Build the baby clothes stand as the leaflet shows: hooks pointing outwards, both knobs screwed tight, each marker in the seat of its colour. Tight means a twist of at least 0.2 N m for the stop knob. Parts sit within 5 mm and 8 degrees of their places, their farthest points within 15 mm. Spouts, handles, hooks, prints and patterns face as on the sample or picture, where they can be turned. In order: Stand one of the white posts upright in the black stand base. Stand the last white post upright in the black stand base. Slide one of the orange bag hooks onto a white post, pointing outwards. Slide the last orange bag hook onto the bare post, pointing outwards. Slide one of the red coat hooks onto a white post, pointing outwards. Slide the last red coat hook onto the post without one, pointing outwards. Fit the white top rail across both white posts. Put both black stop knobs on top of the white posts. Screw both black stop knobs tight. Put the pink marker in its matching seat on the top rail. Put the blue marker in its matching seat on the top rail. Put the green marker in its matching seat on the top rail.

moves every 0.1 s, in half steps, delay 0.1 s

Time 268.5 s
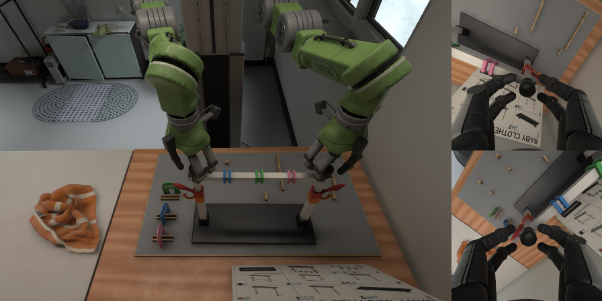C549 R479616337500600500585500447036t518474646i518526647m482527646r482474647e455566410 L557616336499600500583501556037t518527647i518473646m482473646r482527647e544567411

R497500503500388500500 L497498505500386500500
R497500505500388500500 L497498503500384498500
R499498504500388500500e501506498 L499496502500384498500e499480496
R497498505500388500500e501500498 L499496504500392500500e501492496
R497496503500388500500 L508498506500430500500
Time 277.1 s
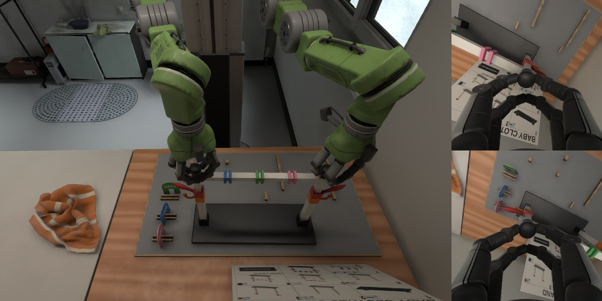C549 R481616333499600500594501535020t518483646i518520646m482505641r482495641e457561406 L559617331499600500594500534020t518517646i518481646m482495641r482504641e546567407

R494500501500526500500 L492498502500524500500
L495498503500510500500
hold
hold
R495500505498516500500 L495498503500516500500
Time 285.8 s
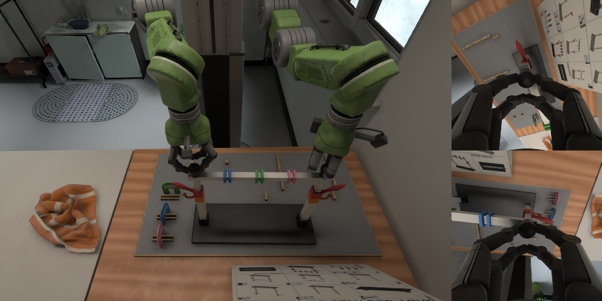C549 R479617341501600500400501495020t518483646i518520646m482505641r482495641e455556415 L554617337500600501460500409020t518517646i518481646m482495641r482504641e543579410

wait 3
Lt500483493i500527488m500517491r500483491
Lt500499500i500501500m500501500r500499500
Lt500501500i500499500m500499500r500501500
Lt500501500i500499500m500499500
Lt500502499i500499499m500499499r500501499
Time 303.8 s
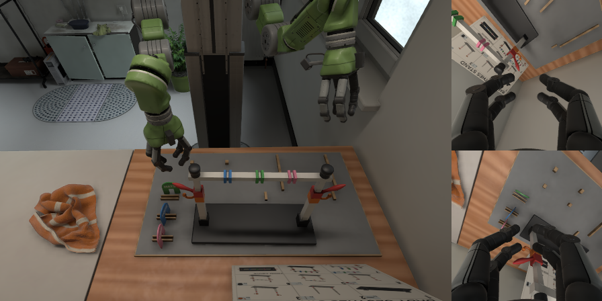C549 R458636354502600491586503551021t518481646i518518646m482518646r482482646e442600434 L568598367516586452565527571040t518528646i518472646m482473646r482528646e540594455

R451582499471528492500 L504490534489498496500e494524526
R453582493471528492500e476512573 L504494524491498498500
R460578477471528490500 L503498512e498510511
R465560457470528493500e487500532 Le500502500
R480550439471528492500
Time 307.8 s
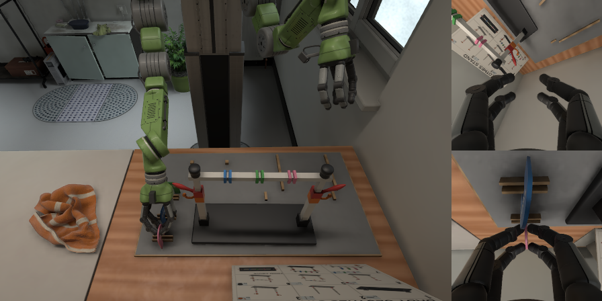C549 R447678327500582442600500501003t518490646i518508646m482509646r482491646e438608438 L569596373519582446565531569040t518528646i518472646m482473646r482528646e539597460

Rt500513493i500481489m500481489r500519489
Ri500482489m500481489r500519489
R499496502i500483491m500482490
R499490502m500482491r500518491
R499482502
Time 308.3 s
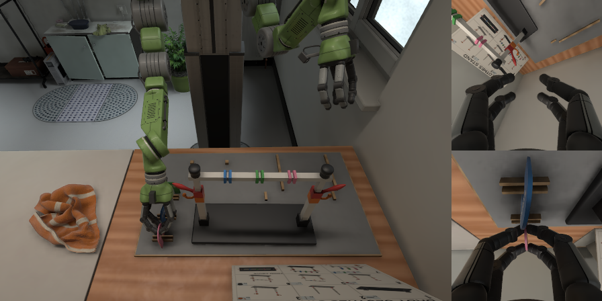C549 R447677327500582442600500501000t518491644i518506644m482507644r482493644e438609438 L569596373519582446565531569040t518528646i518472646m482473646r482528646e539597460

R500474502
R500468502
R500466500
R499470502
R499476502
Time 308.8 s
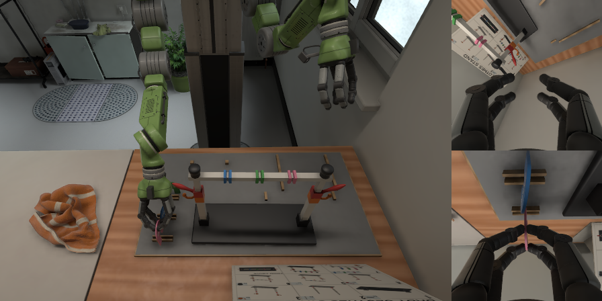C549 R447670327500581442600500501000t518491644i518506644m482507644r482492644e438608439 L569596373519582446565531569040t518528646i518472646m482473646r482528646e539597460

R500480502
R500488500
hold
hold
R500474500 L517498512500496498500
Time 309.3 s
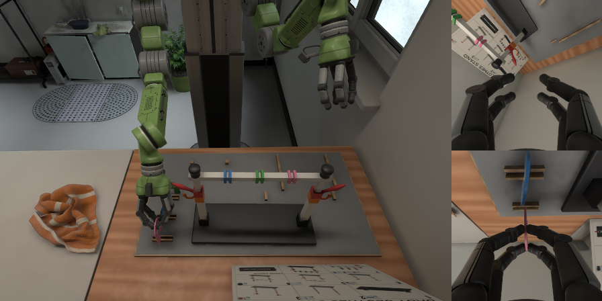C549 R447668327500582442600500501000t518491644i518506644m482507644r482492644e438608439 L569596373519582446565531569040t518528646i518472646m482473646r482528646e539597460

R500446498 L539496526500490498500
R501418487 L560496537500484498500
R502406481 L572496545500480498500
R501394471500502500500 L581496549501476498500
R502390467 L584496550501476498500
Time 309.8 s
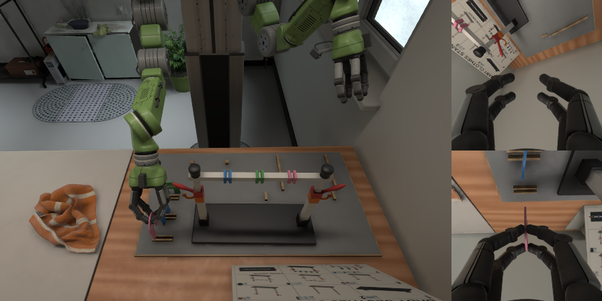C549 R447648323500581442600500500000t518491644i518506644m482507644r482492644e438603436 L584595382527582449555530578040t518528646i518472646m482473646r482528646e541597462

R502388465 L574496544501478498500
R502388467500502500500 L562498537501482498500
R500390467 L546496528501486498500
R505388468 L537496524500490500500
R512388471 L527496518500492500500
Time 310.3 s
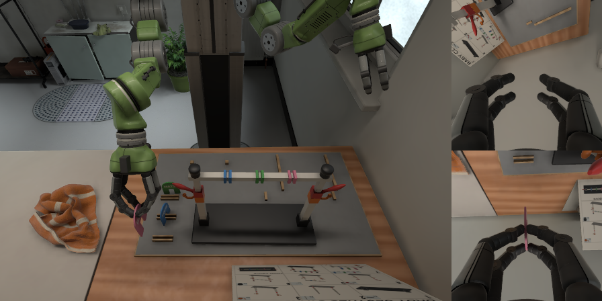C549 R448620314499581442600500499000t518491644i518506644m482507644r482492644e440590424 L600595390535582454544529585040t518528646i518472646m482473646r482528646e544597463

R526392478500502500500 L520498514500494498500
R552408492
R576428507 L503498505
R596456523
R604476533500502498500 L499498504
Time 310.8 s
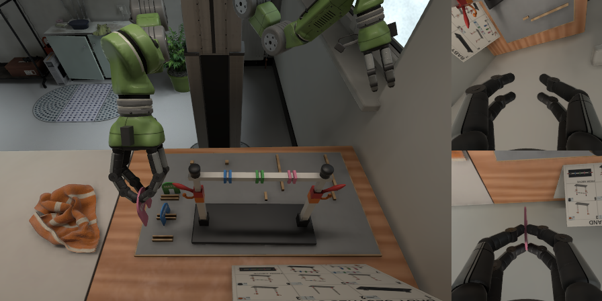C549 R463600312499581442600500498000t518491644i518506644m482507644r482492644e448579418 L603595392537582455542529586040t518528646i518472646m482473646r482528646e544597463

R608494538
R608498538
R608498538500500500500
R606498539
R606498541
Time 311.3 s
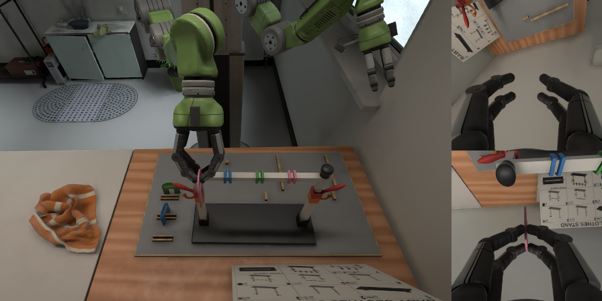C549 R491599322498581442600500497000t518491644i518506644m482507644r482492644e461578423 L603595392537582455542529586040t518528646i518472646m482473646r482528646e544597464

R606500541
R608498540
R608498540
R606498541e558480509
R604498539e557478507
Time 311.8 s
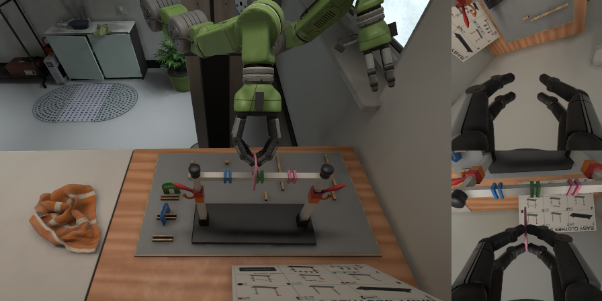C549 R519599332498581442600500497000t518491644i518506644m482507644r482492644e475573426 L603595392537582455542529586040t518528646i518472646m482473646r482528646e544597463

R593498536t500512494i500484492r500518490
R577498531
R555508524
R537516516
R519522510
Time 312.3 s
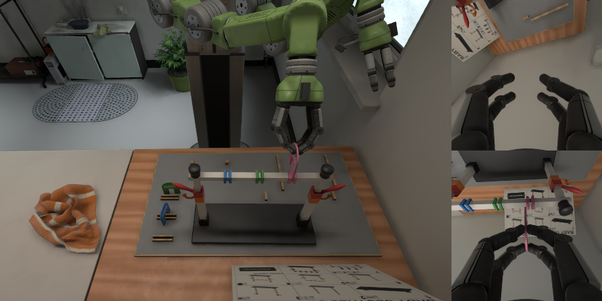C549 R538601339498581442600500497000t518492644i518506644m482507644r482493644e485568428 L603595392537582455542529586040t518528646i518472646m482473646r482528646e545597463

R505522505
R499512502
hold
hold
hold
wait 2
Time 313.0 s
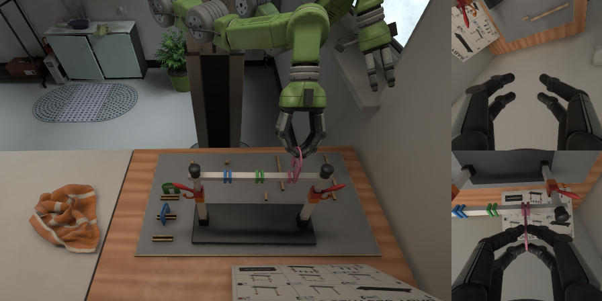C549 R539604339499581442600500497000t518492644i518506644m482507644r482493644e486569428 L603595392537582455542529586040t518528646i518472646m482473646r482528646e545597463

hold
L496498501
R495498503
L497496503
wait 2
R499506502500502500500
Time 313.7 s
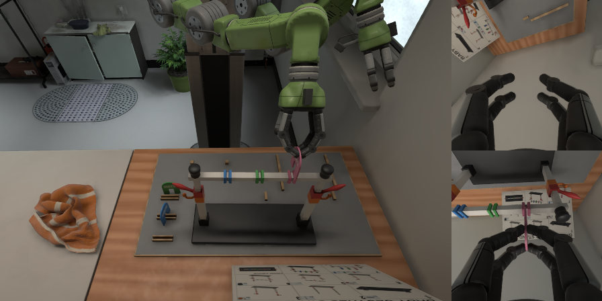C549 R538604339499581442600500497000t518492644i518506644m482507644r482493644e485569428 L603595392537582455542529586040t518528646i518472646m482473646r482528646e545597463

R499514502
R497518505
R497514505502500500500
R497514503
R497516503
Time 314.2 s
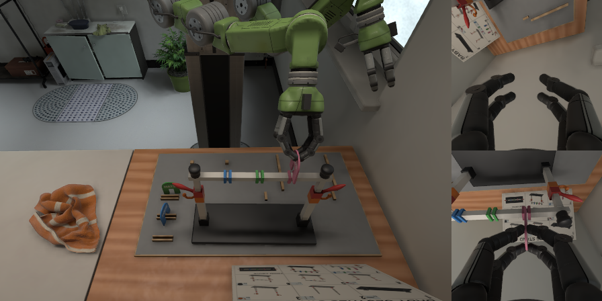C549 R538607339498582443600500496000t518492644i518506644m482507644r482493644e485570428 L603595392537582455542529586040t518528646i518472646m482473646r482528646e545597463

R497514503
hold
hold
hold
R497508503
R497518503
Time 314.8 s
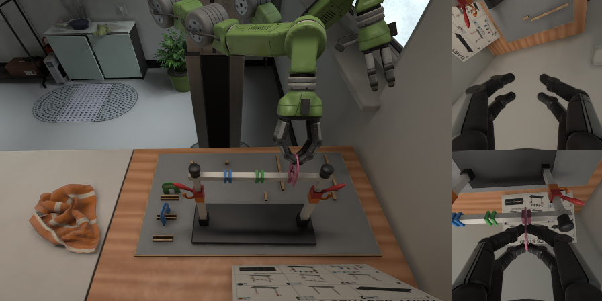C549 R538610339498582443600500496000t518492644i518506644m482507644r482493644e485572429 L603595392537582455542529586040t518528646i518472646m482473646r482528646e545597463

R497524503
R499520502
R499516502
R499512502t500509496i500488494m500487494r500514493
Rt500503499i500496498m500495498r500505498
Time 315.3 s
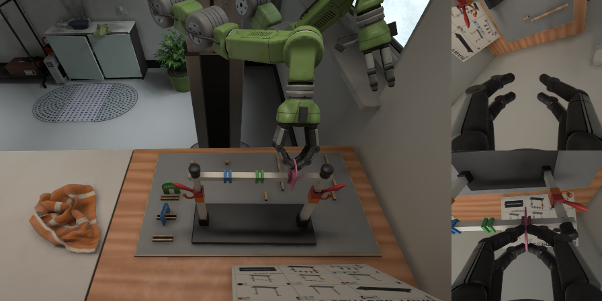C549 R538615339498582443600500496000t518492644i518506644m482507644r482493644e485573429 L603595392537582455542529586040t518528646i518472646m482473646r482528646e545597463

Rt500499500i500501500m500501500r500499500
R497498503t500499500i500501500m500501500r500499500
Rt500498500i500501500m500502500r500499500
Rt500498500i500502500m500502500r500498500
Rt500495500i500507500m500506500r500495500
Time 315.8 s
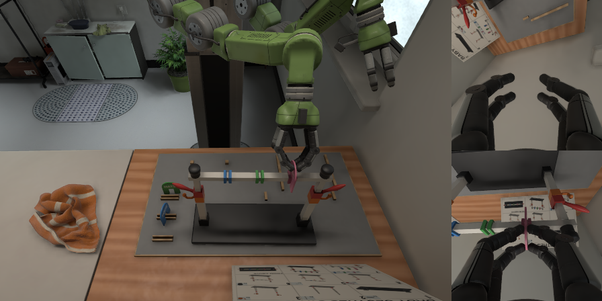C549 R538616339498582443600500496003t518489645i518508645m482509645r482490645e485574429 L603595392537582455542529586040t518528646i518472646m482473646r482528646e545597463

Rt500494501i500508501m500507501r500493501
Ri500508501m500507501r500494501
Rt500497501i500505501m500505501r500495501
Rt500498501i500503501m500503501r500497501
hold
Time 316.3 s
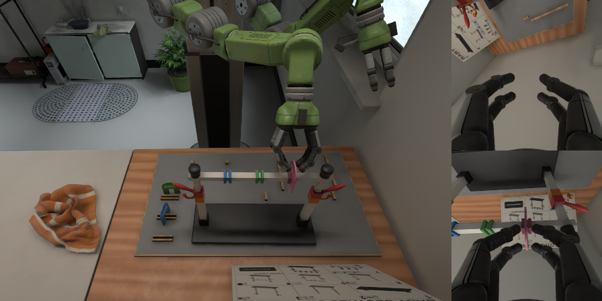C549 R538616339498582443600500496019t518482646i518518646m482518646r482482646e485574429 L603595392537582455542529586040t518528646i518472646m482473646r482528646e545597463

Ri500501501
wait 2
R498478517
R493462532
R470466548500502500500
R439488555500504500500
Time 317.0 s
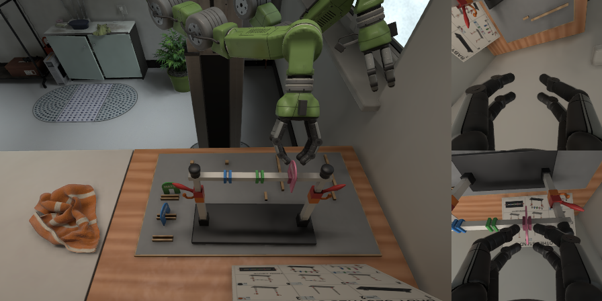C549 R537611344498582443600500496021t518482647i518519647m482518646r482482646e483576432 L603595392537582455542529586040t518528646i518472646m482473646r482528646e545597463

R415514551500506500500
R403536543500508500500
R399548540500510502500
R398550538500510502500 L498500500
R400548538500510502500
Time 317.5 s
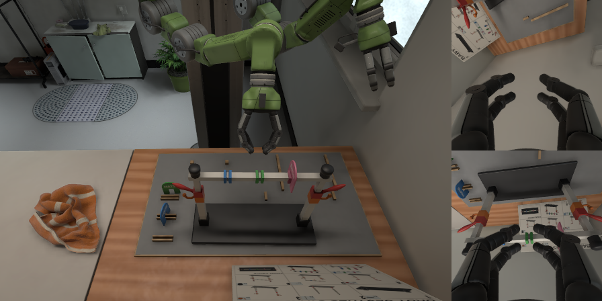C549 R513619355495582443599499490021t518482647i518519647m482518646r482482646e467593444 L602595392537582455542529586040t518528646i518472646m482473646r482528646e545597463

R400548538500508502500
R398550536500508502500
R396552529500508500500
R397556516500510500500
R400556503500508502500
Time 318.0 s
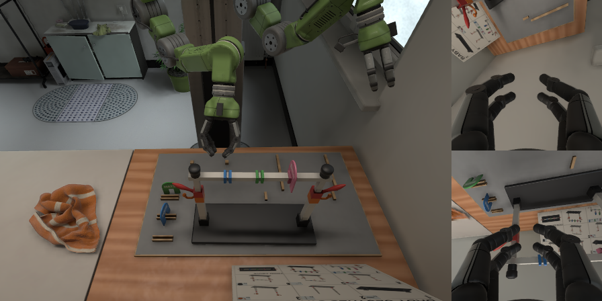C549 R488632362491582443599499483021t518482647i518519647m482518646r482482646e450604457 L602595392537582455542529586040t518528646i518472646m482473646r482528646e545597463

R403558490500506502500
R407560479
R410562468
R412560459
R413560455
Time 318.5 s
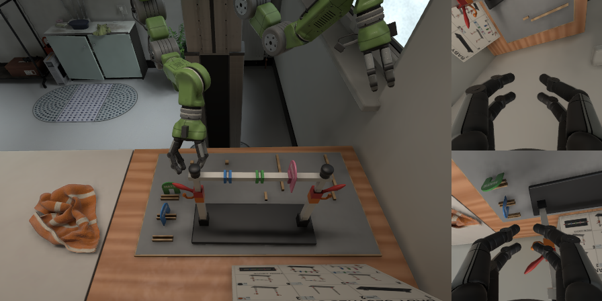C549 R464648355489582444598500481021t518482647i518519647m482518646r482482646e442609460 L603595392537582455542529586040t518528646i518472646m482473646r482528646e545597463

R416560456
R428556464
R442552472
R463546482
R479542490
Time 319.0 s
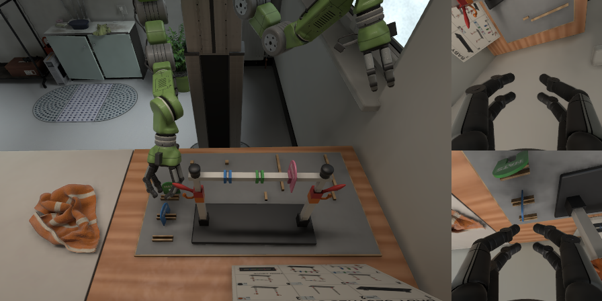C549 R448662346489582444598500481021t518482647i518519647m482518646r482482646e438611457 L602595392537582455542529586040t518528646i518472646m482473646r482528646e545597463

R491532496
R496526501
R500514502
hold
hold
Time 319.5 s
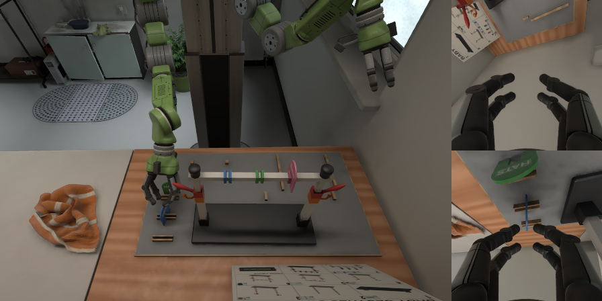C549 R447668345489582444598500481021t518482647i518519647m482518646r482482646e438612456 L602595392537582455542529586040t518528646i518472646m482473646r482528646e545597463

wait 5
R500498500
hold
hold
hold
R499516502
R499534502
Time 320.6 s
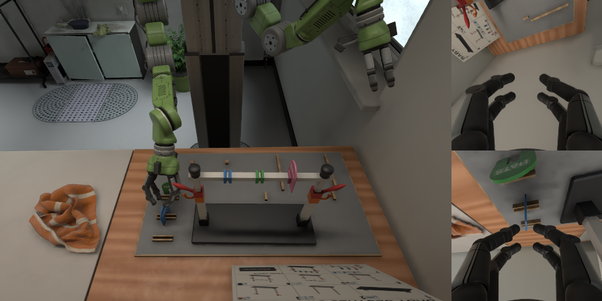C549 R447668345489582444598500481021t518482647i518519647m482518646r482482646e438612456 L602595392537582455542529586040t518528646i518472646m482473646r482528646e545597463

R499540502
R500534502t500503500i500497500m500498500r500502500
R500526502500500498500t500502499i500496499m500497499r500503499
R499520502t500508497i500488496m500489496r500511496
R499510502t501500500i500499500m500499500r500501500
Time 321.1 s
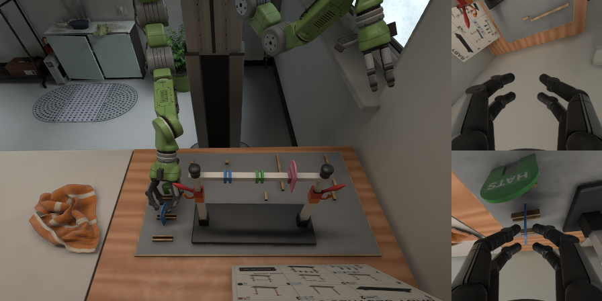C549 R447677345489582444598500480016t518484646i518516646m482516646r482484646e439613455 L602595392537582455542529586040t518528646i518472646m482473646r482528646e545597463

R499502502500500500500t500505499i500493498m500493498r500506498
Rt500498502i500503502m500503502r500497502
Rt500501500i500497499m500498500r500502500
Rt500506498i500490496m500491497r500510497
Rt500503500i500498501m500498501r500502501
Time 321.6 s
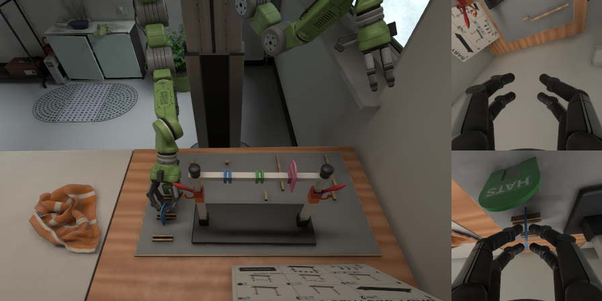C549 R447678345489582444598500480007t518487646i518510645m482512645r482488645e439613455 L602595392537582455542529586040t518528646i518472646m482473646r482528646e545597463

Rt500502501i500500502m500499502r500501502
Rt500501500i500499500m500498500r500502500
Rt500508496i500488494m500488494r500512494
Rt500513493i500480489m500480489r500520489
Ri500482490
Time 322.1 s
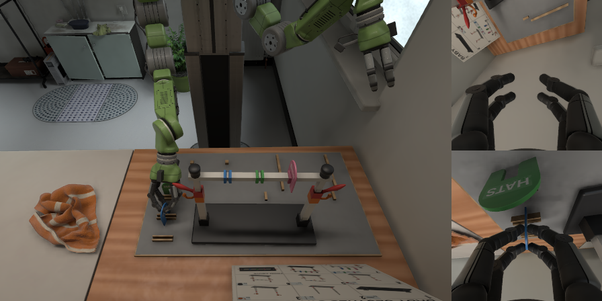C549 R447678345489582444598500480000t518491645i518507645m482508645r482492645e439613455 L602595392537582455542529586040t518528646i518472646m482473646r482528646e545597463

Rm500483491
R500490500r500517491
R500482500
R499472502
R499470502
R499470502
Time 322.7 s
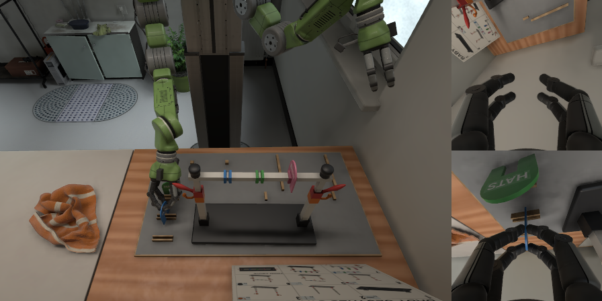C549 R447674345489582444598500480000t518492645i518506644m482507644r482493644e438613456 L602595392537582455542529586040t518528646i518472646m482473646r482528646e545597463

R500470500
R499474502
R499480502
hold
hold
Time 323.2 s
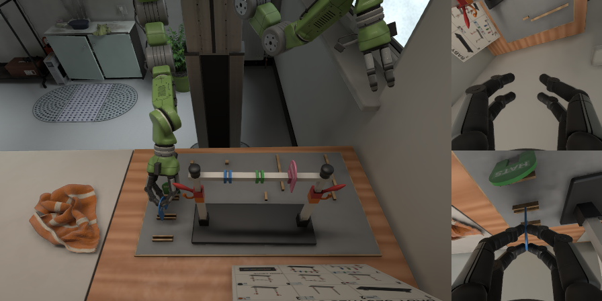C549 R447668345489582444598500480000t518492645i518506644m482507644r482493644e438612456 L602595392537582455542529586040t518528646i518472646m482473646r482528646e545597463

hold
R500476500
R502450501
R506424501
R509412502
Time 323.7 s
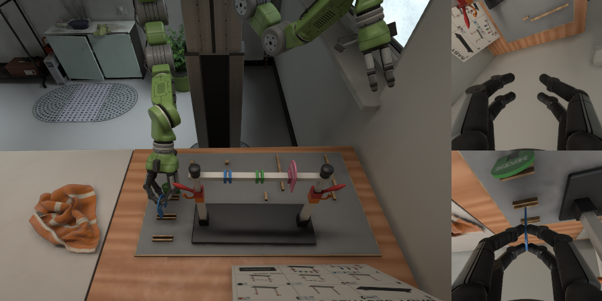C549 R448662345489582444598500480000t518492645i518506644m482507644r482493644e439610456 L602595392537582455542529586040t518528646i518472646m482473646r482528646e545597463

R514400499
R516392498
R516390498
R516390500
R518392500
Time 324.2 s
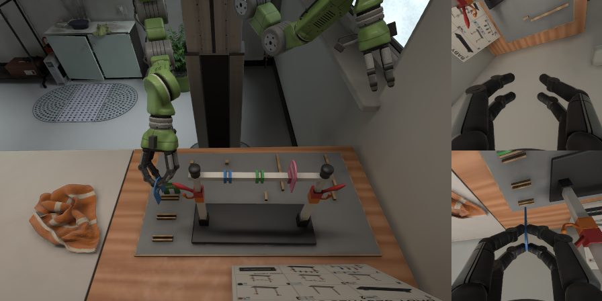C549 R452636345489582444598500480000t518492645i518506644m482507644r482493644e441604452 L602595392537582455542529586040t518528646i518472646m482473646r482528646e545597463

R518392498
R516392498500498500500
R516392500500494500500
R520392499500492500500
R530396497500492500500
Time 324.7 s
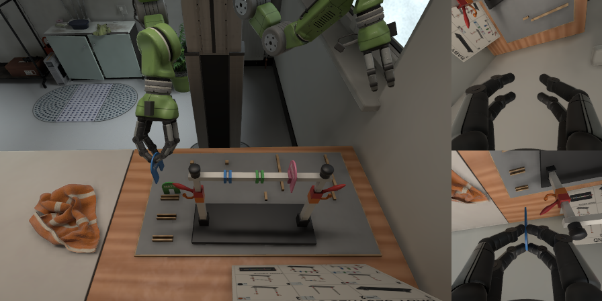C549 R457608344490582443599500483000t518492645i518506644m482507644r482493644e444593444 L602595392537582455542529586040t518528646i518472646m482473646r482528646e545597463

R550412494500492500500
R572432493500492500500
R590466491500492500500
R601494491500492498500
R602518490500492498500
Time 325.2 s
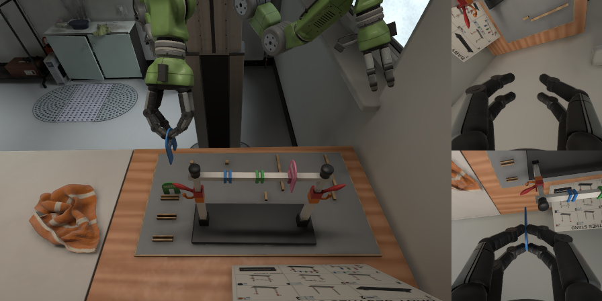C549 R474592342494582443599500490000t518492645i518506644m482507644r482493644e453583436 L602595392537582455542529586040t518528646i518472646m482473646r482528646e545597463

R597526492498492499500
R583528493498494499500
R567524495498494499500
R547526497
R529528499500496500500
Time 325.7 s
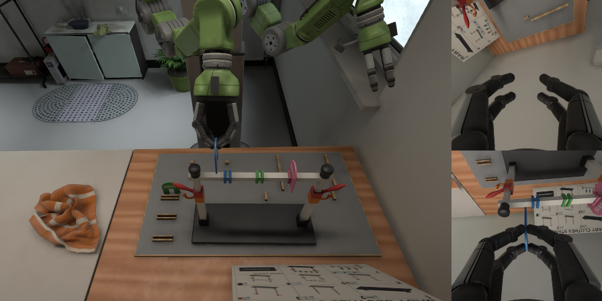C549 R496598340498582442600500495000t518492645i518506644m482507644r482493644e462582435 L603595392537582455542529586040t518528646i518472646m482473646r482528646e545597463

R513526501
R502522501
R499514502
hold
Re503518495
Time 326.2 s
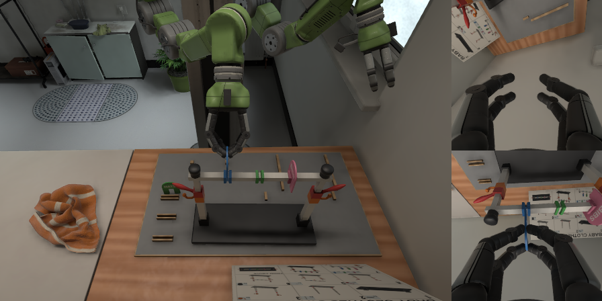C549 R499604339498582442600500497000t518492645i518506644m482507644r482493644e462584435 L603595392537582455542529586040t518528646i518472646m482473646r482528646e545597463

hold
hold
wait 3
R497498503
Re500508498
R497498503
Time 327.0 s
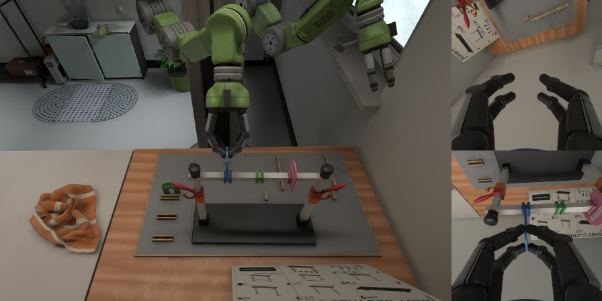C549 R499604339498582442600500497000t518492645i518506644m482507644r482493644e462585435 L603595392537582455542529586040t518528646i518472646m482473646r482528646e545597463

hold
hold
R497506505498500499500
R499512504
R499516504
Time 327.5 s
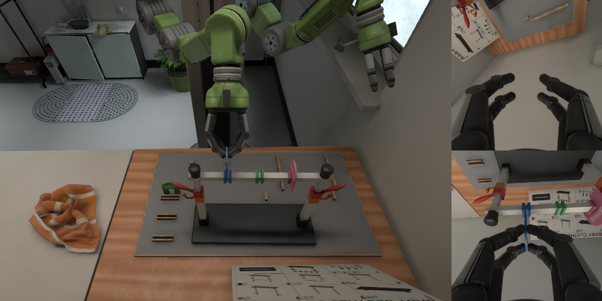C549 R499605340499581442600499497000t518492645i518506644m482507644r482493644e462587436 L603595392537582455542529586040t518528646i518472646m482473646r482528646e545597463

R499514502
R499518502
R499518502
hold
R497502503
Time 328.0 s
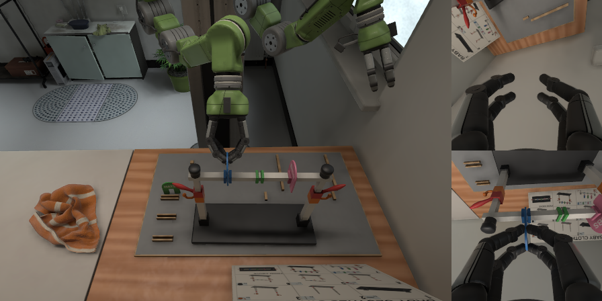C549 R499610340499581442600499497000t518492645i518506644m482507644r482493644e461589436 L603595392537582455542529586040t518528646i518472646m482473646r482528646e545597463

hold
hold
R499510502
R499520502
R497524503
R497520503
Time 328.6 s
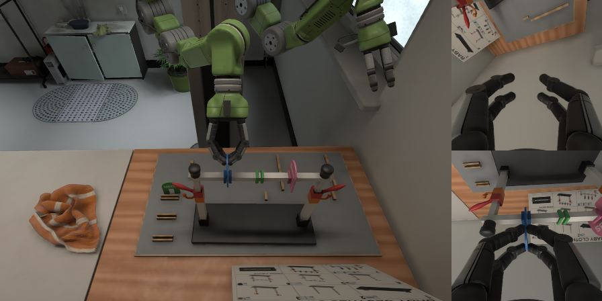C549 R499612340499581442600499497000t518492645i518506644m482507644r482493644e461590437 L603595392537582455542529586040t518528646i518472646m482473646r482528646e545597463

R499516502
R499512502t500509495i500488494m500488494r500513493
R499506502t500503498i500496498m500496498r500505498
Rt500499500i500501500m500501500r500499500
Rt500499500i500501500m500501500r500499500
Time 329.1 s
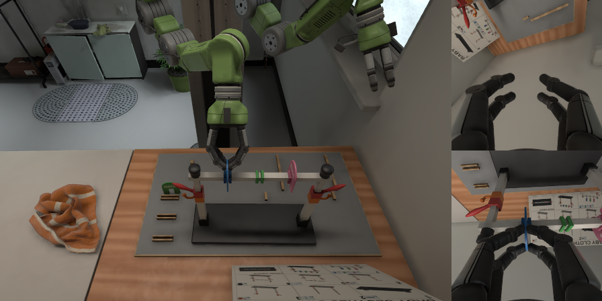C549 R499616340499581442600499497000t518491645i518507644m482508645r482492645e460591438 L603595392537582455542529586040t518528646i518472646m482473646r482528646e545597463

Rt500498500i500501500m500501500r500498500
Rt500498500i500502500m500502500r500498500
Rt500494500i500507500m500506500r500494500
Rt500494501i500508501m500507501r500493501
Ri500508501m500507501r500494501
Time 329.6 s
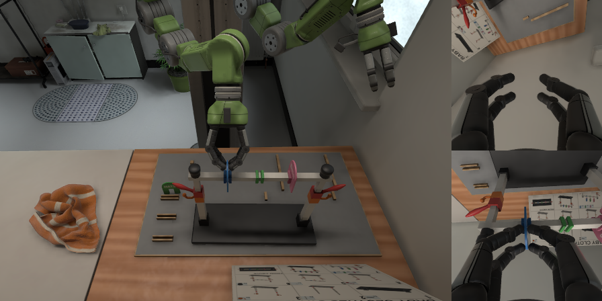C549 R499616340499581442600499497010t518486645i518512645m482512645r482487645e460591438 L603595392537582455542529586040t518528646i518472646m482473646r482528646e545597463

Rt500497501i500505501r500496501
Rt500498501i500503501m500503501r500497501
hold
Ri500501501
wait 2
R497480515
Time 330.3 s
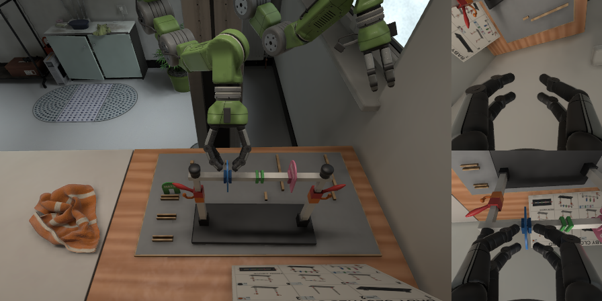C549 R499616340499581442600499497021t518481646i518519647m482518646r482482646e460591438 L603595392537582455542529586040t518528646i518472646m482473646r482528646e545597463

R493464530
R479466544501510498500
R464484548503520497500
R454508540505530495500
R447526529507534494500
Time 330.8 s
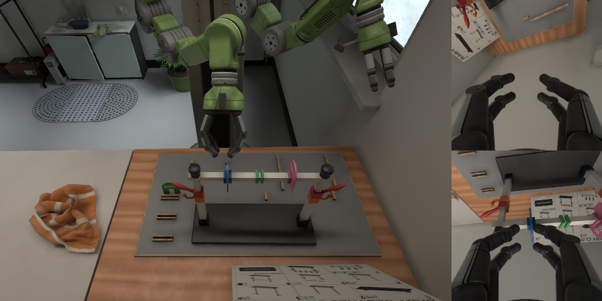C549 R494611348495582443599498488021t518481646i518519647m482518646r482482646e458592443 L603595392537582455542529586040t518528646i518472646m482473646r482528646e545597463

R444538523507538494500
R445538521507538494500
R446538523507538494500
R446538523507538494500
R446536525507538494500
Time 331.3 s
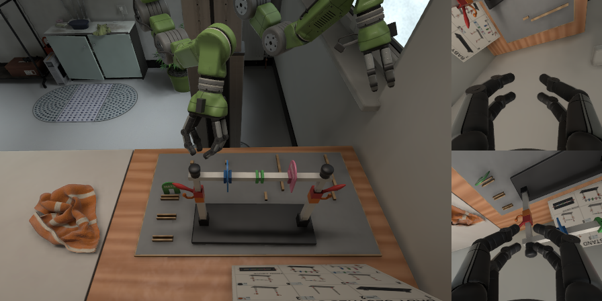C549 R480620354482586451590494456021t518481646i518519647m482518646r482482646e454595446 L603595392537582455542529586040t518528646i518472646m482473646r482528646e545597463

R446538523507538494500
R446540523507538494500
R447542521507538494500
R451544520507538494500
R453546519507538496500
